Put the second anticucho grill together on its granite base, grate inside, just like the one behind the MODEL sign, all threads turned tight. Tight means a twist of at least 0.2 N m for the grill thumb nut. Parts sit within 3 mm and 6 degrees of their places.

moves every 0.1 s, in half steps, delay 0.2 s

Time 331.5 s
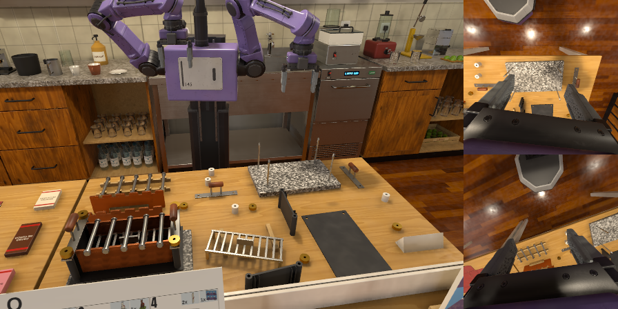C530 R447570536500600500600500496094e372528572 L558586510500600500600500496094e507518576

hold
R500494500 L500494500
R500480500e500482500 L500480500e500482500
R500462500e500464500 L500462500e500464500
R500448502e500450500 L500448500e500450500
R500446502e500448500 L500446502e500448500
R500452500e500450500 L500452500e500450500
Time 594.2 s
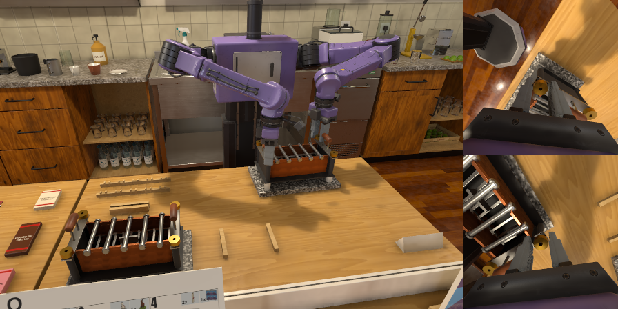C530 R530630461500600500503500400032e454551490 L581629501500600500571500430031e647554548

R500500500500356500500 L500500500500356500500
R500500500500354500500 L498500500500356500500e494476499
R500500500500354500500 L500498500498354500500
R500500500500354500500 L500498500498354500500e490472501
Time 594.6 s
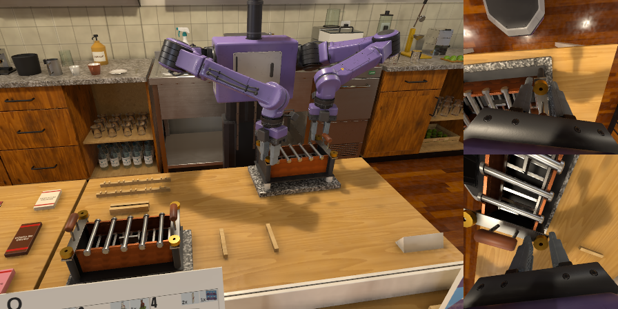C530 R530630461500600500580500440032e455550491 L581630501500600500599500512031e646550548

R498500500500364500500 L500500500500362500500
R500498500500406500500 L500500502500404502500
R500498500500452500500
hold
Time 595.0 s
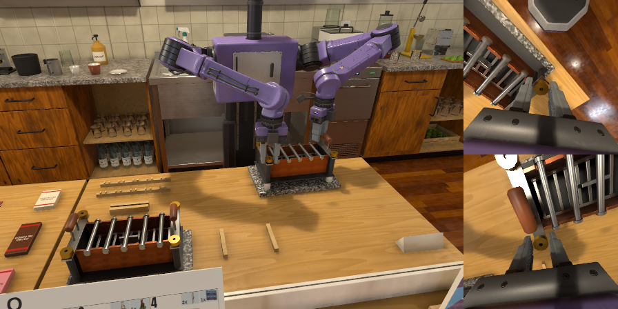C530 R530630461500600500599500514032e455550491 L581629501500600500563500578031e644546548

L500500500
hold
R500500500500510500489 L500500500500508500489
R498500500500550500500 L500500500500550500500e506514499
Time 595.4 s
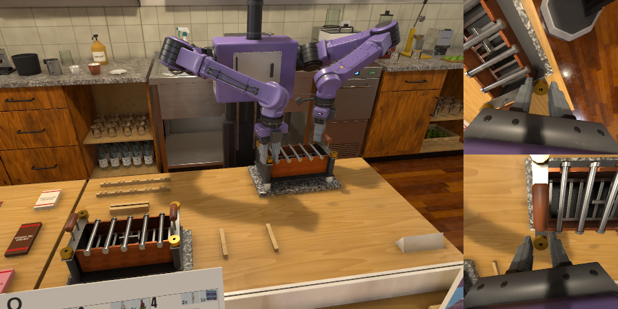C530 R530629461500600500594500535032e455550491 L581629501499600500545501589031e644544548

R498500500500598500500 L500500500500598500500e510526499
R500500500500630500500 L498500500500632500500
R500500500500642500500 L498500500500642500500e510530501
R500500500500646500500 L500500500500644500500
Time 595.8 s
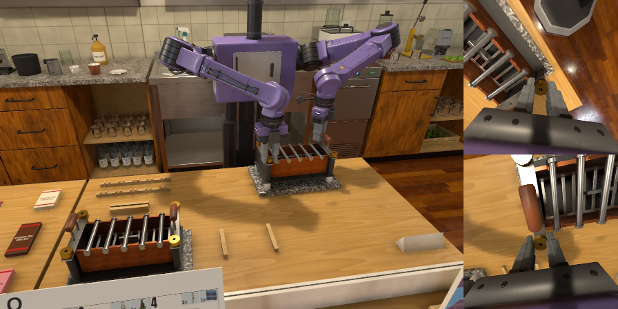C530 R530629461500600500600500509025e455550491 L581629501500600500567500575024e645546548

R500500500500646500500 L500500500500644500500e510530503
R498500500500646500500 L500500500500646500500
R498500500500646500500 L500500500500646500500e508526501
R498500500500646500500 L500500500500646498500
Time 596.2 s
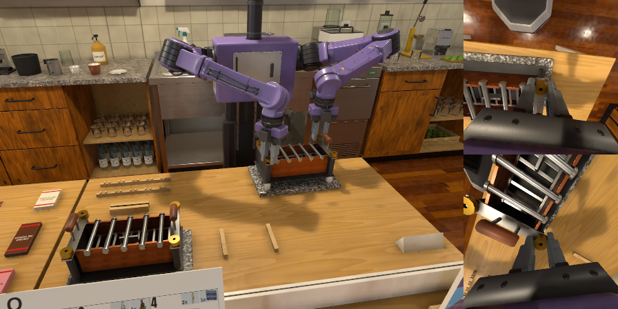C530 R530630461500600500562500421025e455551490 L581629501499600500599501485024e647553548

R498500500500646500500 L500500500500646498500e508528501
R498500500500644500500 L500500500500644500500
R498500500500644500500 L500498500500644500500
R498500500500646500500 L500498498500646500500e504524499
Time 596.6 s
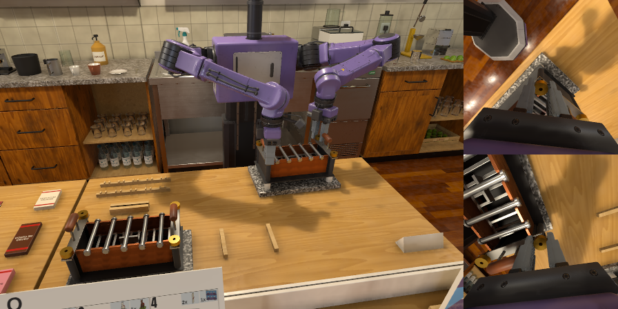C530 R530630461500600500488500401025e454552490 L581629501500600500559500419024e648556548

R500500500500646500500 L500498498500646500500
R500500500500646500500 L500498498498646500500
R500500500500646500500 L500498498498644500500
R500500500500646500500 L500498498498646500500e500520500
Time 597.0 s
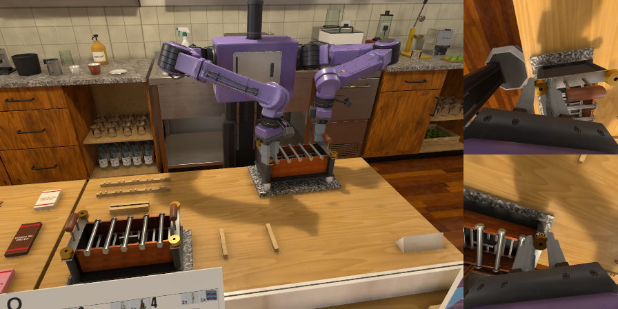C530 R530630461500600500410500457025e454554490 L581629501500600500463500407024e649561548

R500500500500646500500 L500498498500646500500
R500500500500644500500 L500498498500646500500
R500500500500644500500 L498498498498644500500e502520502
R498500500500646500500 L498498498498644500500
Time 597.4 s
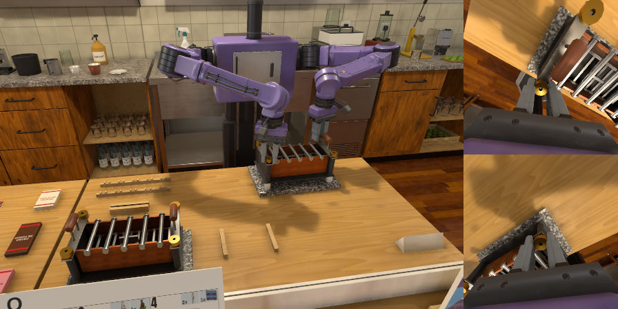C530 R530630461500600500406500534025e453555490 L581630501500600500408500460024e649563549

R500500500500646500500 L498498498498646500500
R500500500500646500500 L498498498500646500500e505520503
R500500500500636500500 L498498498500638500500
R500500500500596500500 L498498498500596500500
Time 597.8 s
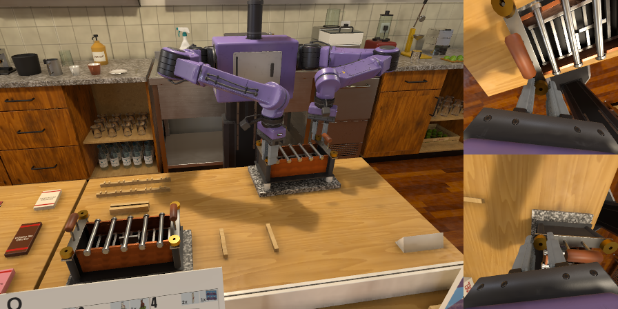C530 R530630461500600500468500595025e452557489 L581630501500600500412500547024e649566549

R500498500500548500500
hold
hold
hold
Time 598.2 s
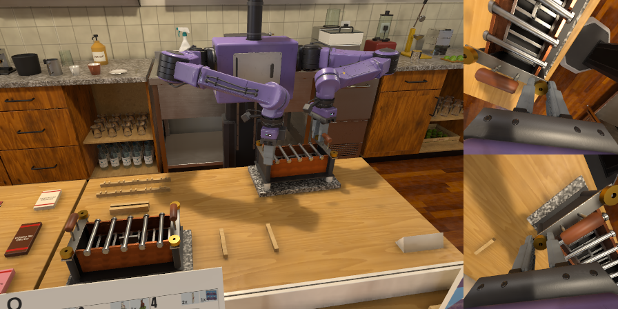C530 R530630461500600500531500595025e452559489 L581630501500600500458500591024e649569549

hold
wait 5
R500498500500450500510 L498498498500450500510
R500498500500400500507 L498498498500400500507e500490498
R498498500500366500500 L498498498498364500500
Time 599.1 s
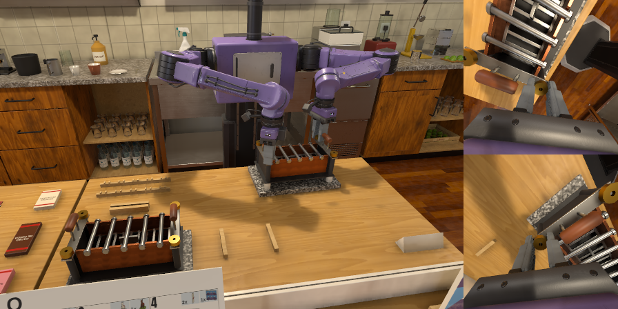C530 R530629461500600500525500597035e452559489 L581630501500600500452500588024e649568549

R498500500500358500500 L500498500498354500500
R500500500500354500500 L500498500498354500500e500482502
R500500500500354500500 L500498500500354500500
R500500500500354500500 L498500500500356500500
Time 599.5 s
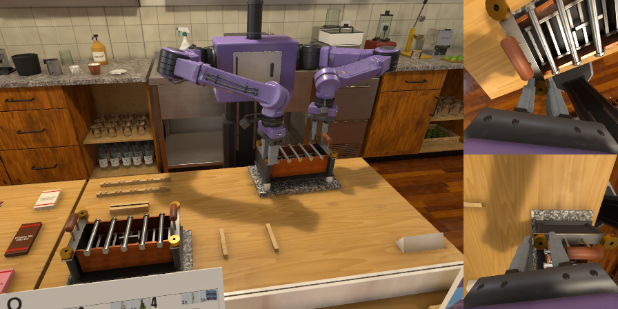C530 R530629461500600500444500583032e453556489 L581629501500600500402500521031e649565549

R500500500500356500500 L500500500500354500500e498484498
R498500500500356500500 L500500500500354500500
R498500500500354500500 L500500502500354500500
R500498500500354500500 L500500500500356500500e498480500
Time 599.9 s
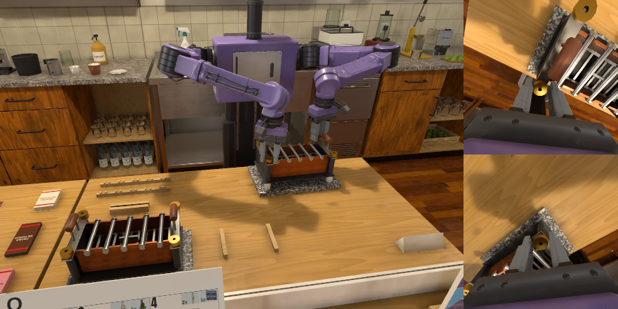C530 R530630461500600500400500508032e454554490 L581629501500600500423500437031e649562548

R500500500500354500500 L498500500500356500500
R500500500500356500500 L500498500500356500500e498484500
R500500500500354500500 L500498500500354500500
R500498500500354500500 L500500500500354500500
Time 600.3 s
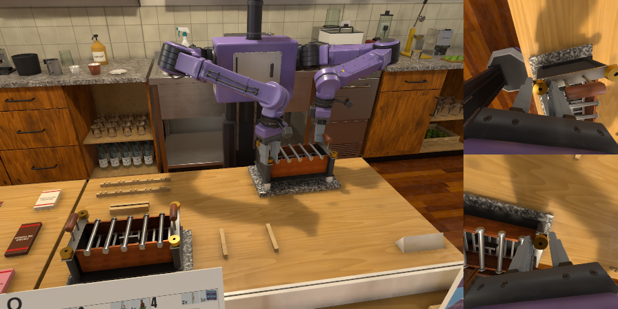C530 R530629461500600500424500435032e454553490 L580630501500600500489500401031e648559548

R500498500500354500500 L500500500500354500500e496478499
R500500500500356500500 L500500500500356500500
R500500500502356500500 L500498500500356500500e496480501
R500500500502354500500 L500500500500354500500
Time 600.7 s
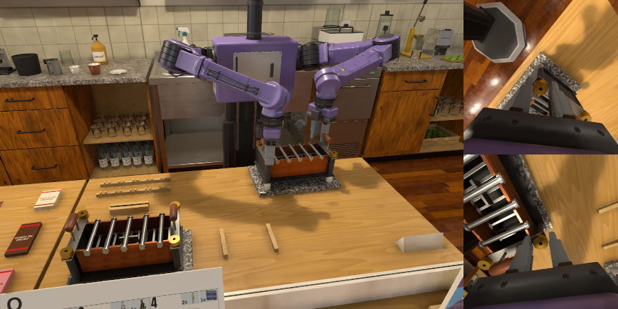C530 R530629461500600500504500400032e454551490 L581629501500600500571500430031e647555548

R500500500500354500500 L500500500500354500500e494476501
R500500500500354500500 L500500500500354500500
R500500500500356500500 L500498502500356500500e492474501
R500498500500356500500 L500498502500356500500
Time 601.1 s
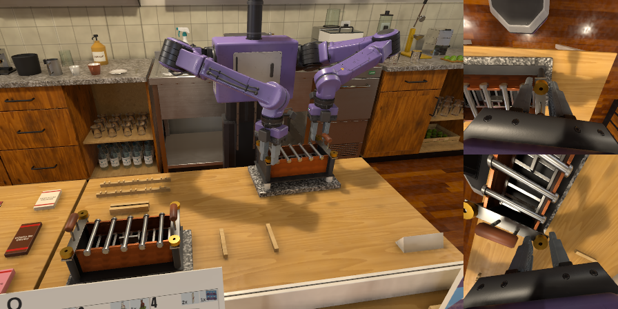C530 R530630461500600500587500450032e455550491 L581630501500600500597500523031e646550548

R500498500500364500500 L500500502500364500500e490474499
R498500502500404500500 L500500500498404500500
R498500500500452500500 L500500500498452500500
hold
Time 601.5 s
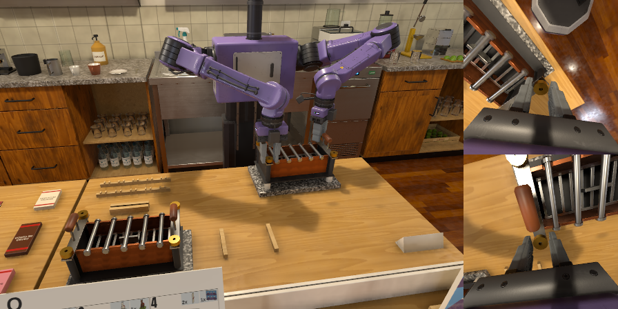C530 R530629461500600500597500522032e455549491 L581629501500600500556500583031e644546548

L498500500500498500500
hold
hold
hold
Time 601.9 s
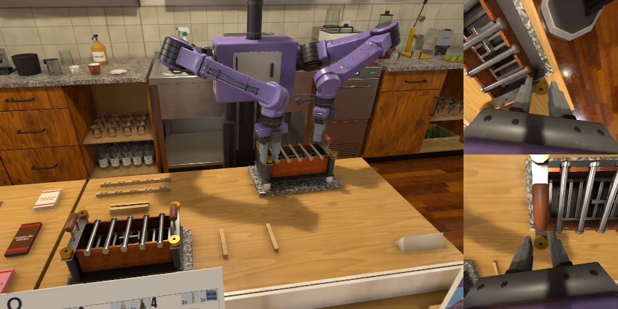C530 R530629461500600500594500534032e455549491 L581629501500600499545501589031e644545548

hold
hold
R500502502
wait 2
R500500500
hold
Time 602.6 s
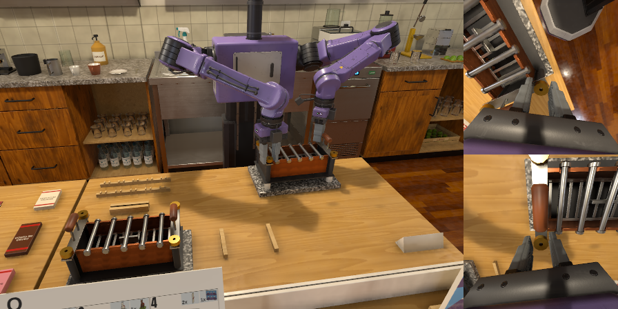C530 R530630461500600500594500534032e455549491 L580629501500600499545500589031e644545548

hold
R500500500500548500488 L500500500500550500489
R500500500500598500500 L500500500500600500500e510526501
R500500500500634500500 L500498498500636500500
R500500500500644500500 L500498498500644500500e512534502
R500500500500646500500 L500498498500644500500
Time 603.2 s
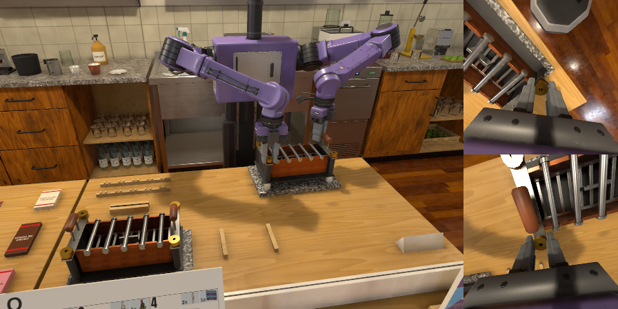C530 R530630461500600500600500499025e455550491 L581629501500600500574500567024e645546548

R500500500500646500500 L500498498500644500500e510528503
R500500500500646500500 L500498498500646500500
R498500500500646500500 L500498500500646498500e508526501
R498500500500646500500 L500498500500646498500
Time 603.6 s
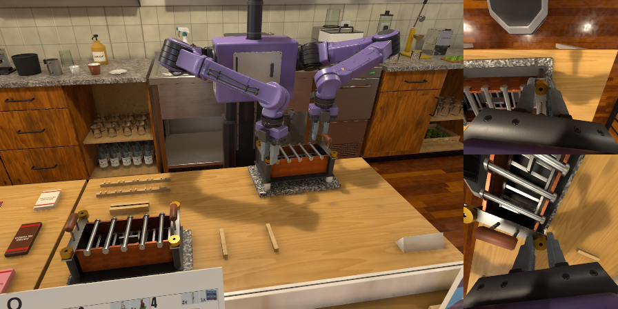C530 R530630461500600500562500421025e455551491 L581629501499600500599501485024e647552548

R498500500500646500500 L500498500500646498500
R498498500500646500500 L500498500500646500500e506526501
R498498500500644500500 L500498500500644500500
R498498500500644500500 L500498498500644500500
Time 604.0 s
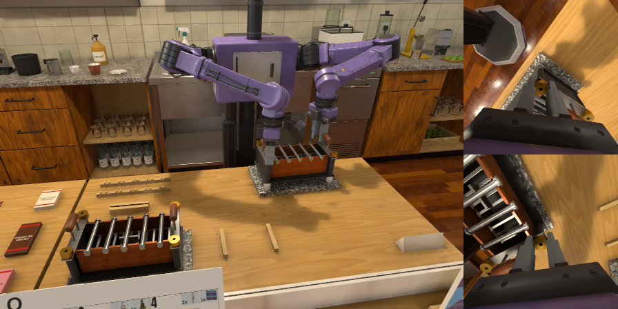C530 R530630461500600500477500403025e454552490 L581629501500600500550500413024e648556548

R498498502500646500500 L500498498500646500500e504520501
R498498502500646500500 L500498498500646500500
R498498502500646500500 L500498498498646500500
R500498502500646500500 L500498498498644500500e505518503
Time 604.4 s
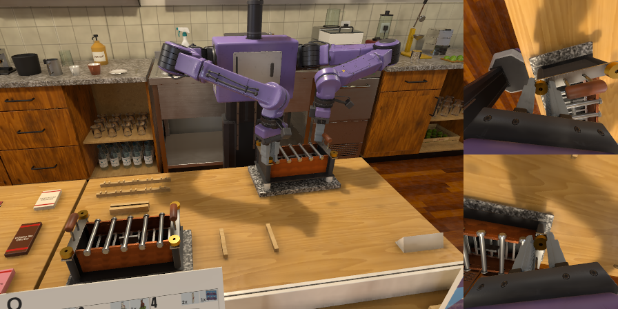C530 R530630461500600500405500468025e454554490 L581630501500600501453500412024e649561548

R500498502500646500500 L500498498498644500500
R500498502500644500500 L500498498498646500500e505522503
R500498502500644500500 L498498498498646500500
R500498502500646500500 L498498498498646500500
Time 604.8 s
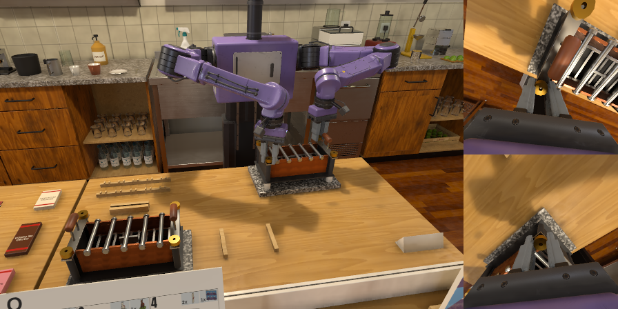C530 R530630461500600500416500554025e453555490 L581630501500600500402500481024e649564549

R500498502500646500500 L498498498498644500500e502518502
R500498502500646500500 L498498498500646500500
R500498502500636500500 L498498498500638500500
R500498502500596498500 L498498498500596500500
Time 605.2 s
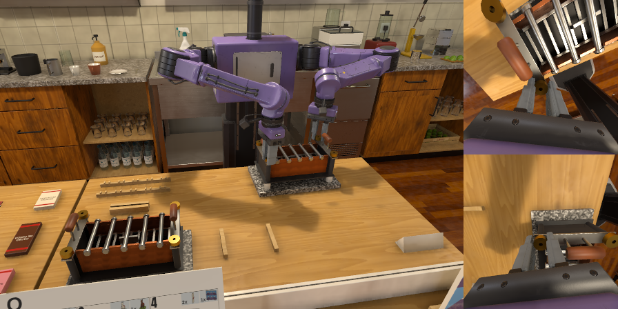C530 R530630461499600500490500599025e453557489 L581630501500600500424500565024e649567549

R502498500500548498500
L498498498498514500500
hold
hold
